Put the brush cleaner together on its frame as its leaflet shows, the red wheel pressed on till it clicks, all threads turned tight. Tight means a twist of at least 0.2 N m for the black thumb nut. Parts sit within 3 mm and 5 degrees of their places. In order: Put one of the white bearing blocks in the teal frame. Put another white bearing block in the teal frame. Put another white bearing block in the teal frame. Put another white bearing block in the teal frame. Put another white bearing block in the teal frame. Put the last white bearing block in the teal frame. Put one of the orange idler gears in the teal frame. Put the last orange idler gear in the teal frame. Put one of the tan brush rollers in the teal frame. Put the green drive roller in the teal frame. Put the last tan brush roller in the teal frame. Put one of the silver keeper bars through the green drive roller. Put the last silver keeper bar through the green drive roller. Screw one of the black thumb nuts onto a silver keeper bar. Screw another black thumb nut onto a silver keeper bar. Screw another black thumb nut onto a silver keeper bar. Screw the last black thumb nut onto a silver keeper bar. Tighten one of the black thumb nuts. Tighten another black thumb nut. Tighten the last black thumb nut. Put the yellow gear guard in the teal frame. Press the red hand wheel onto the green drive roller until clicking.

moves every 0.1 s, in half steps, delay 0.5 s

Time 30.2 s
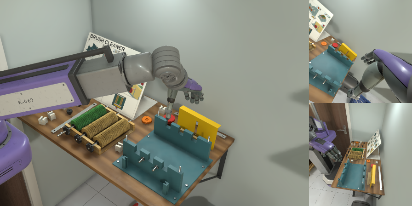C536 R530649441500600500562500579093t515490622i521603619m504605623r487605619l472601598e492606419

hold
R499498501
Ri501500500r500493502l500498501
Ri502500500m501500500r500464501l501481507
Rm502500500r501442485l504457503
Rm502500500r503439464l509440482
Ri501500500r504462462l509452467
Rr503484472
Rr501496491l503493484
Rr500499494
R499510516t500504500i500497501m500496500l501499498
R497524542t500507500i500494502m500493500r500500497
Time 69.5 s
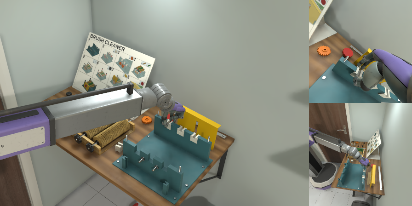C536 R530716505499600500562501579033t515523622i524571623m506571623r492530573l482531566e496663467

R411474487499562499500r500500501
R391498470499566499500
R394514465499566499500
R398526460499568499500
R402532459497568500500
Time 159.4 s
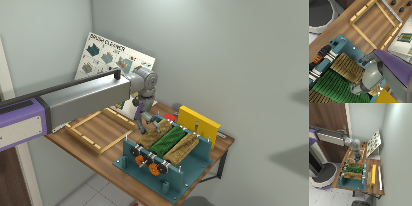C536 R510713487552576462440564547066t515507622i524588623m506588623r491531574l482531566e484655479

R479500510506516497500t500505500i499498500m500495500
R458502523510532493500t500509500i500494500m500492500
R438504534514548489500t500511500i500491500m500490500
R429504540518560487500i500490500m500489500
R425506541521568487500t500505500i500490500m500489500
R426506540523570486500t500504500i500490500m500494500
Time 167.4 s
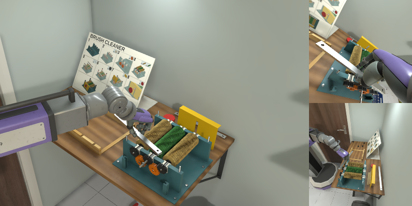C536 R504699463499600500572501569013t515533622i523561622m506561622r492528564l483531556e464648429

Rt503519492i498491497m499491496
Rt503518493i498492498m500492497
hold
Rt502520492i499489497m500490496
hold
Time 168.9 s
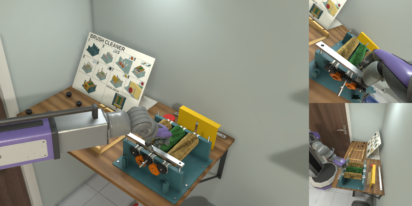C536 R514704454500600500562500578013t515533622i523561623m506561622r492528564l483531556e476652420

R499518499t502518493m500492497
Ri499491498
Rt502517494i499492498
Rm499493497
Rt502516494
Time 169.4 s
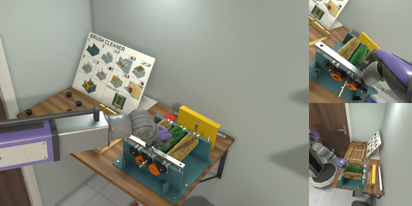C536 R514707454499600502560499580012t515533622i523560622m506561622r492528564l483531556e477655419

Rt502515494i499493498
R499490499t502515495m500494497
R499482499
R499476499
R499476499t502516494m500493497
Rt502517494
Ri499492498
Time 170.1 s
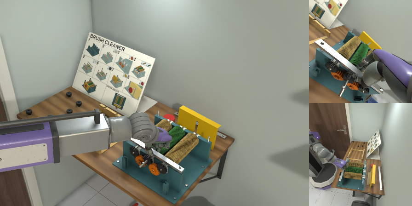C536 R514708454499600502560499580013t515532622i523560622m506561622r492528564l483531556e477656419

R501498499
hold
hold
hold
R499500501500504503500
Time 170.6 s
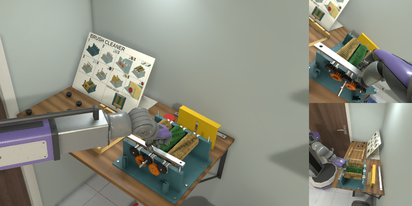C536 R514704454499600502560499580013t515532622i524560622m507561622r492528564l483531556e477653419

R499504501500508503500
R499516501499508501500
R499522501
R500518500t502516494i499493498m499494497
hold
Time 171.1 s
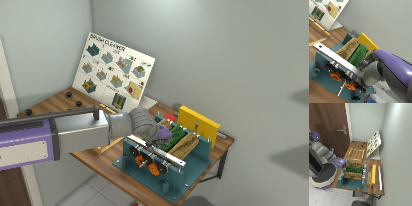C536 R514704454499600502561500579013t515532622i524560622m507561622r492528564l483531556e477653419

R499498499
hold
hold
Rt503517494
Rt501509497i499496499m500497499r500500499
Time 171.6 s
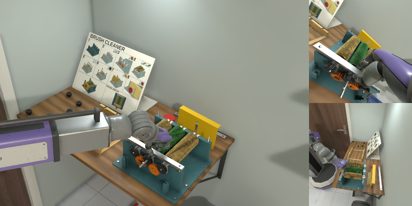C536 R514708454498600501564501577013t515532622i524560622m506561622r492528564l483531556e477656420

Rt499500500i500499500m500499500r500499500
Rt500499500i500501500m500501500r499500500
Rr500501500
Rt500500499i500502500m500502499r500501500
Rt500499500m500502500
Rt500495500i500506500m500505500
Rt500496500i500509500m500505501r499500506l499501504
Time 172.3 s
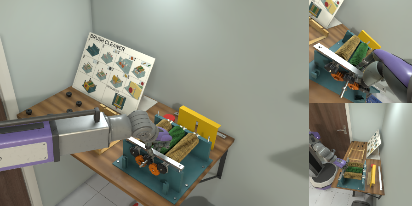C536 R514708454498600501564500577015t515530623i524560622m506561622r492528564l483531556e477656420

Ri500510500r499501506l500500506
Ri500510500l500500510
R500498500i501510501r500501504l500500506
R500492500i501510501r500501503l500501504
R501478501i501510501r500501503l500501502
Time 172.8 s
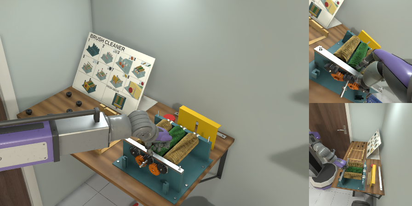C536 R514708454498600501564500577020t515528622i523562623m506565622r492529565l483531557e477656420

R501456501t500501500i501510501r500501503l500501502
R500454500i501504501r500501503l500501502
R499472499i500496500r500501503l500500504
Ri500494500
hold
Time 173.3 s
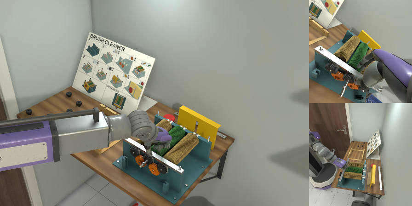C536 R514707454498600501564501577025t515526622i523566622m506568622r492530574l482532566e477654420

hold
R496498516t500497500i500502500m500503500
R493494533t500494500i500505500m500507500
R489490551t500491500i500509500m500509500
R489490559t500489500i500510500m500511500
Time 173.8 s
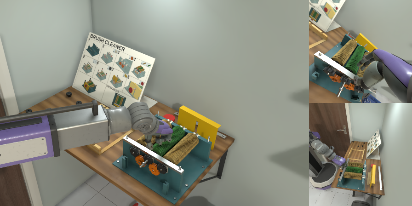C536 R514700454498600501564500577026t515527622i524570623m506568622r492532578l482532570e477649420

R490490555t500488500i500511500m500511500
R491492545t500488500i500511500m500511500
R494494525t500491500i500508500m500508500
R496496510i500505500
hold
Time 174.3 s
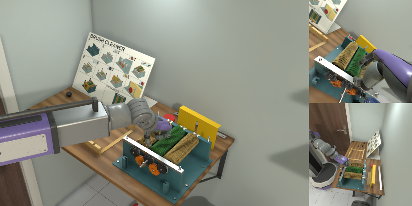C536 R513699462498600501564501577040t515520622i524576623m506576622r492532578l482532570e476648428

hold
hold
hold
hold
B508498500
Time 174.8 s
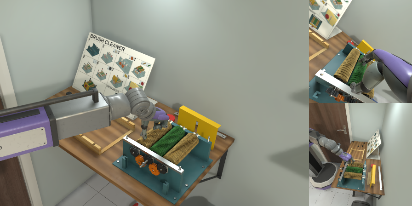C536 R511698470498600501564501577067t515506622i524589623m506589623r492532578l482532570e475647433

B521494500
B534489500
B543486500
B549485500
B549485500
B543487500
B534490500
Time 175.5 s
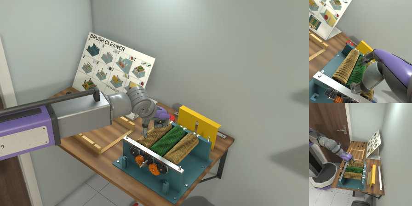C536 R515698473498600501564500577068t515506622i524589623m506589623r492532578l482532570e482647438

B521494500
hold
hold
hold
hold
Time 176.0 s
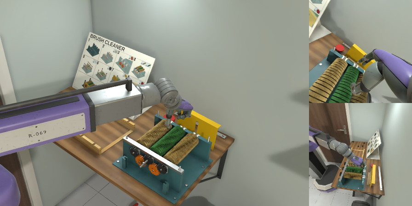C536 R537699488498600501564501577068t515506622i524589623m506589623r492532578l482532570e502647452

R497490523499500499500
R490480544497500497500
R484486575496498493500
R482504600494498492500
R479524615493498490500
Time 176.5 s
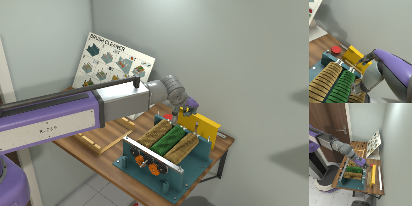C536 R539698490498600501564500577068t515506622i524589623m506589623r492532578l482532570e504647453

R479538615493498490500
R479552606493498490500
R480566599493498490500
R484580581494498489500
R486592562496498490500
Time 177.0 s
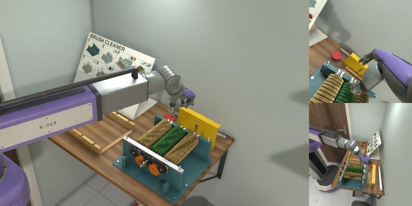C536 R537697506502600497563501578068t515506622i524589623m506589623r492532578l482532570e500647472

R491586534497500494500
R496572513499500496500
R499540501
hold
hold
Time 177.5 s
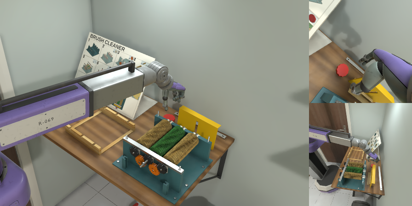C536 R533714531511599490562501579068t515506622i524589623m506589623r492532578l482532570e495662495

hold
R500498497
hold
R500498497
hold
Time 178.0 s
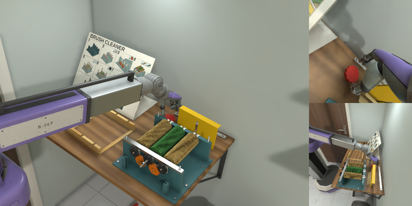C536 R532726534514599489562500579068t515506622i524589623m506589623r492532578l482532570e494671498

R500498497
hold
hold
R499514499
R499530499
R499538499
R497536497
R497522497
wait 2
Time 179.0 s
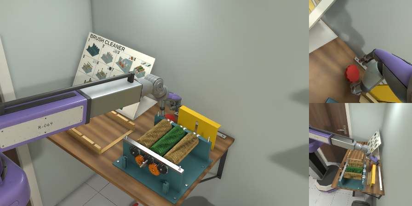C536 R532729534514599489562500579068t515506622i524589623m506589623r492532578l482532570e494674498

hold
Rt500504500i500498500m500496500
Rt500507500i500495500m500493500
Rt500510500i500492500m500490500
Rt500509500i500495500m500495500
Ri500495500m500495500
Rt500495500i500499500m500499500
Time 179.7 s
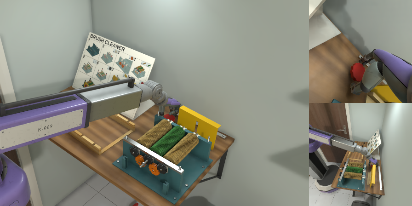C536 R532734534514599489562500579068t515506622i524589623m506589623r492532578l482532570e494678498

Rt501502499i499495500m500495499r500499498l501500499
Rt501512498i499492500m500492499r500499496l501499496
Rt501519497i499490500m500490498l502499496
Rr500499496l502499496
R490490499t501521496i499487499m500487498r500499496l502500496
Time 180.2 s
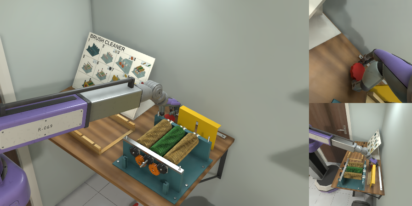C536 R532734534514599489562500579052t515514622i524582623m506581623r492532578l482532570e494678498

R472478497r500499496l501499496
R449474494r500499496l501499496
R429482494r500499496l500499496
R415492494i499489499m499489497r500499496
R412498494t501519496i499490499m500490497r500499496
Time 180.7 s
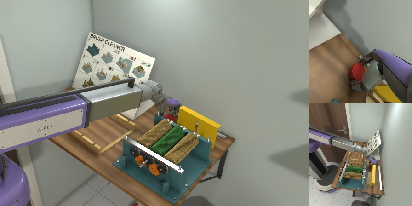C536 R532734534513599489562500579050t515514622i524579623m506579623r492531574l483531565e493678498

R425506493t501517497i499491499m500491498r500499496l500501499
R449518494t501515497i499492499m500492498r500500496l500501499
R475520497499500501500t501517497m500491498l500501499
R490512499t501518497i499491499r500500497
hold
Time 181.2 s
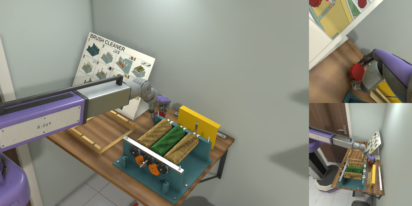C536 R516731533514598490562500579049t515513622i524578623m506578623r492529569l483530559e477675495

hold
hold
Rt500510499i500495500m500495499
R501496499t500501500i500501500m500501500r500500501
Rt500499500r500500501
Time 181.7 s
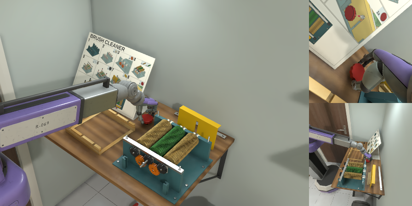C536 R507734533514598489562500579050t515513622i524578623m506578623r492529565l483531557e471678495

Rr500501500
R500498497t500499500i500501500m500501500r500500499
Rt500499500
Rt500495500i500505500m500505500r500499500
Rt500493499i500508500m500509500r499500503l499501504
Rt500491500i500510500m500511500r499502507l500500505
Rt500491500i500510499m500511500r499502509l500501510
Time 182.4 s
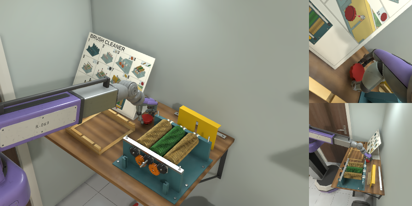C536 R507734533513598489562501579053t515512623i524580623m506580623r492529565l483531557e471677495

Rt500490500i500510498m500511500l500500506
Rt500490500i500510498m500511500r500500505l500500503
Rt500492500i500509498m500510500r500501503l500501502
Ri500506498l500501505
hold
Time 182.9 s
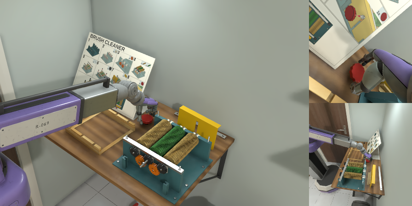C536 R507734533513598489562501579072t515503622i524590623m507590623r492529570l482531561e471677495

hold
hold
hold
R499496499
R499494499
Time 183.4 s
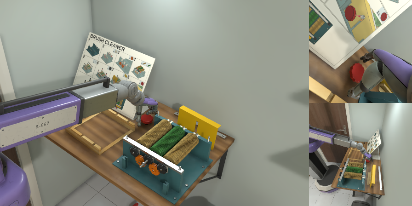C536 R507734533513598489562501579093t515491622i524603619m507605623r492531577l482532569e471677495

R500482497
R501464499
R514452500
R540456503501496501500
R572474507503492503500
R598498513504490504500
R600518518504490504500
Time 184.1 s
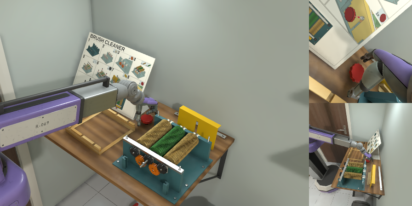C536 R507732533513598489562501579093t515490622i524604619m507605623r492531578l482532570e471675495

R590530523504492504500
R566534527503494503500
R544534527
R524524521
R510510510
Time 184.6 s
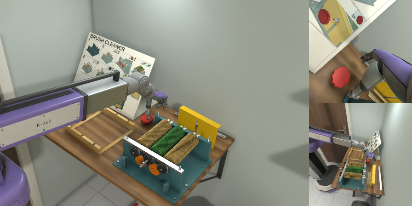C536 R522726535512599491557501582093t515490622i524604619m507605623r492531578l482532570e489672497

hold
hold
hold
hold
hold
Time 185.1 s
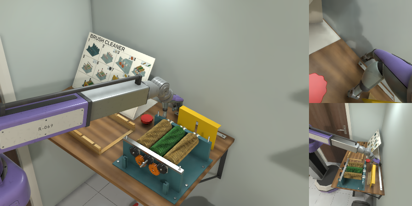C536 R536734542510599493554501584093t515490622i524604619m507605623r492531578l482532570e501678502

hold
R499496499
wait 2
R499498499
hold
R499500499
R501506501
R504516501503500500500
R504520501
R500520497
R493512490
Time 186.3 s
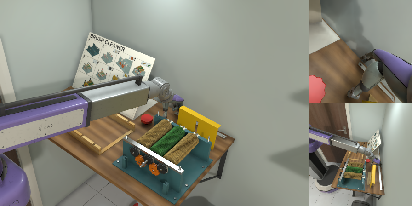C536 R535734542510599493555500584093t515490622i524604619m507605623r492531578l482532570e501678503

R484504482
R482498476
R482496473
R483498475
R482498476
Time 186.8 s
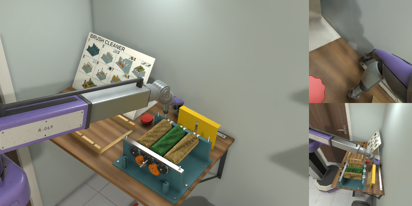C536 R536738542510599494554500584093t515490622i524604619m507605623r492531578l482532570e501682502

R487498484
R496496493
R503484500
R504472504
R504476504
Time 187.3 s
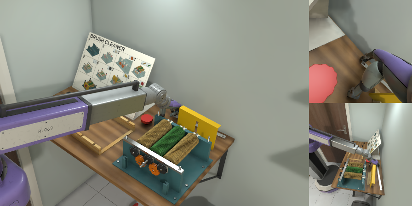C536 R531739537510599494555499584093t515490622i524604619m507605623r492531578l482532570e496682497

R501488501
hold
hold
R503498500t500503500i500497501m500496500
R506498503500498500500t500507500i500494502m500493500
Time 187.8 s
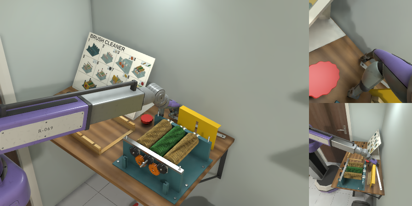C536 R531735536510599494555499584093t515490622i524604619m507605623r492531578l482532570e496679497

R508498506t500509500i500491503m500490500
R508498506t500510500i500490503m500489500
R510498504500498500500t500510500i500490502m500489500
R508498503t500510499i500489501m500489499
R507498504t500509500i500489501m500489500
R507498504t500508500i500489500m500489500
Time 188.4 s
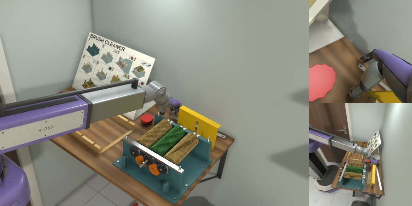C536 R532735537510599494554500584086t515497622i524598621m507599623r492531578l482532570e498679498

R508498506500498500500t500507500i500489500m500489500
R508498506t500506500i500491500m500489500
R508498506t500506500i500496500m500495500
R507498504501498499500t500507500i500496500m500496500
R507498504t500508500
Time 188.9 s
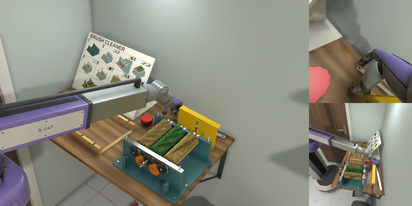C536 R534735539510599494553500585055t515511622i524581623m506581623r492531578l482532570e500679499

R507498504t500499499i500496499m500497499
R508498506t501507498i499494499m500494498r500499497l501500498
R510498504500498500500t500502500i499500500m499500500r499500500l500500501
R508498503t500506499i500499500m500499500r500500499l500500501
R507500504t500511497i500496499m500497499r500499497l501500498
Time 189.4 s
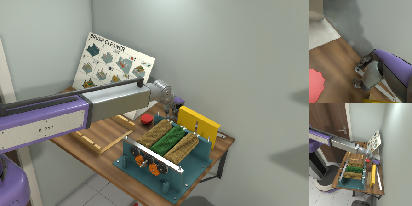C536 R536735540511599494552500586034t515521622i524571623m506571623r492531578l482532570e502679500

R503504503t499500500i501501500m500501500r501500500l501501501
R500510500i500503501m500503501r500500501
R499512499t500494502l500501502
R500512497
hold
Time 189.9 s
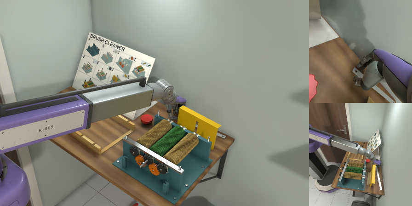C536 R539735542511599494551500586023t515528621i523567622m506567622r491531577l482532569e505680502

hold
R499498499
hold
Ri500500499
Rt500503500i500493499m500497500
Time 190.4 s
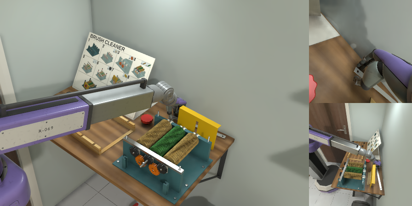C536 R539738542511599494551500586029t515525622i523570623m506570623r491531578l482532570e505682502

Rt500507500i500493500m500493500
Rt500510500i500494500m500495500
Rt500504500i500497500m500495500
Rt500504500i500496499m500495500
Rt500503499i500498500m500498499r500500499
Rt501511496i499495499m500496498r500499497l501499498
Rt502519492i499491498m500492496r500499496l501499496
R492500503t503520492i498490497m499491496r500499496l502499496
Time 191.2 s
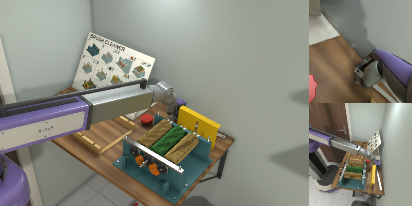C536 R539738542511599494551500586017t515532622i523563623m506564623r491531578l482532570e505682502

R477498511501500501500t502520492i498488497m499489496r500499496l502500496
R465498518503498506500r500499496l502500496
R459498521503498506500r500499496l501499496
R459498521503500506500t503520492i499490497m500491496r500499496l500499496
R459498521503500506500r500499496l500499496
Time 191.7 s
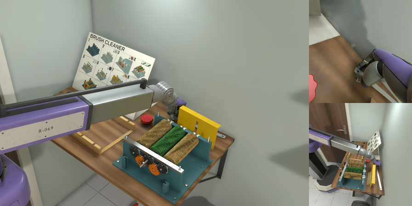C536 R538738542511599494551500586013t515534621i524562623m507562622r492530575l483531567e504682502

R462498521503500506500r500499496
R462500521504500504500r500499496l501500498
R459500521504500504500
R460498520503500506500r500500497l500501499
R460500520503500506500
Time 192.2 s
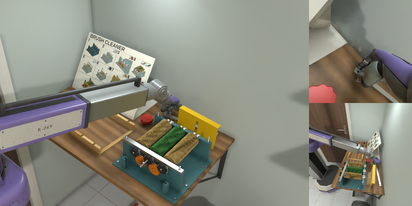C536 R529738548506600496550500586013t515534621i523561623m506561622r492529570l483530560e498682506

R459500521503500506500
R467500516504500504500r500501497
R483500508503500503500
hold
hold
